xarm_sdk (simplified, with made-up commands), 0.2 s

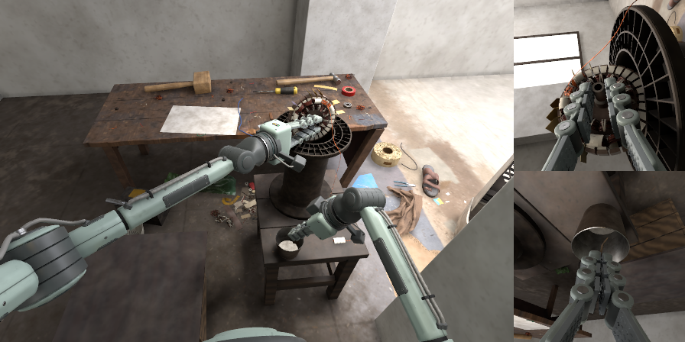R 522 -144 467, 28 38 -88, -74 67 5, 0. L 697 -200 678, 59 -80 -14, -20 3 -98, 15. Camera 148 -8 1091, 70 -7 -71, -9 -100 0
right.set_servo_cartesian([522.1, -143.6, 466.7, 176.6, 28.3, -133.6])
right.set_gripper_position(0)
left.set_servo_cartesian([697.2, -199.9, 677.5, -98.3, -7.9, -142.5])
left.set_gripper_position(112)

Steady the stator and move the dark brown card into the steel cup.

right.set_servo_cartesian([527.8, -137.1, 445.7, 176.6, 28.3, -133.6])
left.set_servo_cartesian([697.1, -199.8, 677.6, -98.2, -8.0, -142.5])
left.set_gripper_position(0)
